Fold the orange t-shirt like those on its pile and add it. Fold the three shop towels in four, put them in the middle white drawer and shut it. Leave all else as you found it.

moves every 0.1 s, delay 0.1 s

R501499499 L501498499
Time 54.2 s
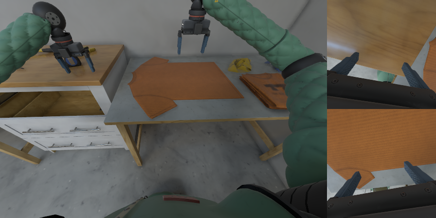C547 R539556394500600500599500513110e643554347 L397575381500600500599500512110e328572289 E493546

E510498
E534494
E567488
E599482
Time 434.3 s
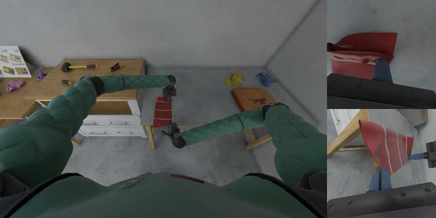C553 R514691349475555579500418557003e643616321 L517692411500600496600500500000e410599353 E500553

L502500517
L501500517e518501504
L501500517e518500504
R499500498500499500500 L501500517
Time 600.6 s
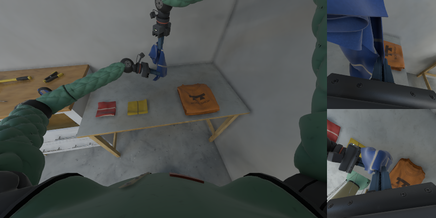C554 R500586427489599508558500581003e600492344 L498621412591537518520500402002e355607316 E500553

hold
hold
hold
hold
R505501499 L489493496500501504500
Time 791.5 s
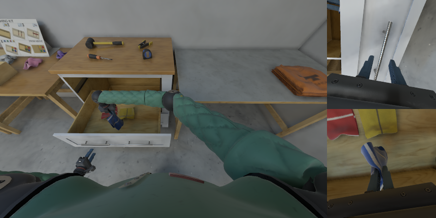C553 R403694372507600502599493512008e520615343 L374717307499537593501593463039e316585248 E500553

R488513492498510509500
R493507496499506506500
R498501498
hold
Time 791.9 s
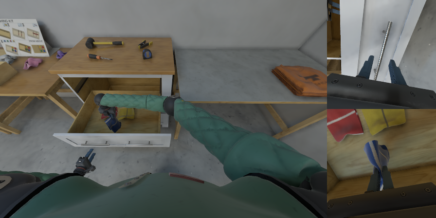C553 R398699370496600500600504500008e522621339 L374717307499537593501593463039e316586248 E500553

R501498499
hold
hold
hold
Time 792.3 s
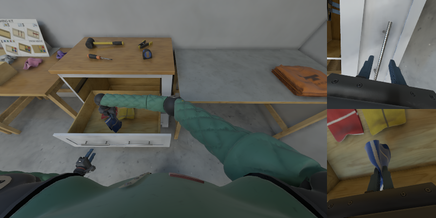C553 R398698370496600500600504500008e522621339 L374717307499537593501593463039e316586248 E500553

hold
hold
hold
hold
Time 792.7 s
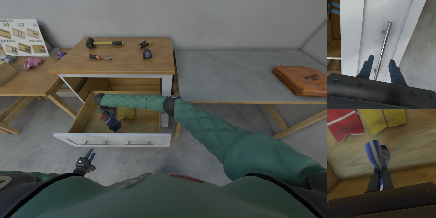C553 R398698370496600500600504500008e522621339 L374717307499537593501593463039e316586248 E500553

hold
hold
hold
hold
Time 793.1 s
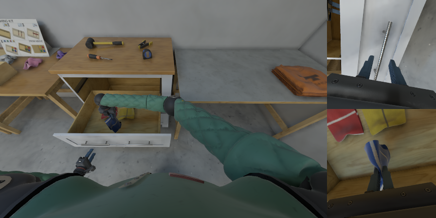C553 R398698370496600500600504500008e522621339 L374717307499537593501593463039e316586248 E500553

hold
hold
hold
hold
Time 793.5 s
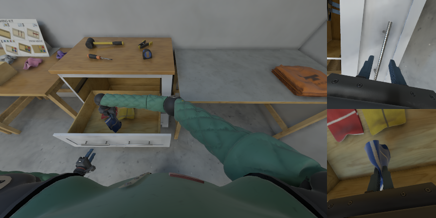C553 R398698370496600500600504500008e522621339 L374717307499537593501593463039e316586248 E500553

hold
hold
hold
hold
R502505499
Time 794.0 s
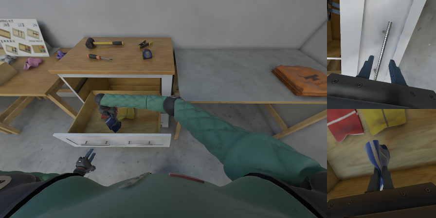C553 R398698370496600500600504500008e522621339 L374717307499537593501593463039e316586248 E500553

R503512499500500501500e493503495
R504515499
R505513500500500502500
R508513499500500504500
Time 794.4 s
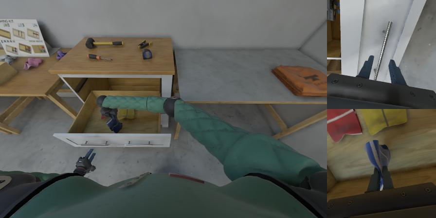C553 R399704370495600499600505501008e522623339 L374718307499537593501593463039e316586248 E500553

R510512499501500505500
R512512499501500505500
R513512499500500505500
R514512499499501506500
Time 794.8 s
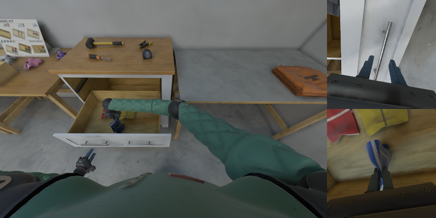C553 R404710370488599500599512501008e529628338 L374718307499537593501593463039e316586248 E500553

R514511499500501506500
R514511500500500507500
R515512500500500507500e519511497
R516512500500500507500
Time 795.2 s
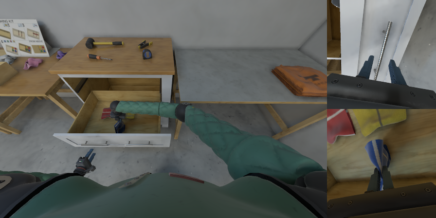C553 R409716370479598500598521500008e539634337 L373718307499537593501593463039e316586248 E500553

R516512499500500506500
R515512499500500506500
R514512499500500506500
R515512500500500506500
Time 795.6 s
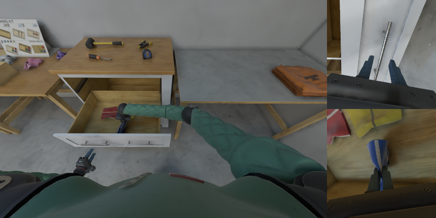C553 R416722370470595500595530500008e549638336 L373718307499537593501593463039e315586248 E500553

R515512499500500507500
R515512499500500506500
R516512500501500506500
R515512499500500506500e514508494
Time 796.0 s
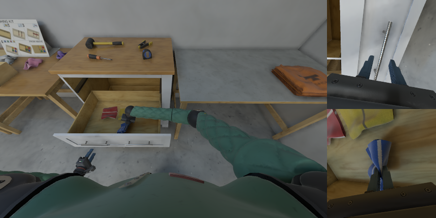C553 R422728370462592500592538500008e558644333 L373718307499537593501593463039e315586249 E500553

R515512499500500505500
R514511500500500505500
R515511499500500505500
R515510499500500505500
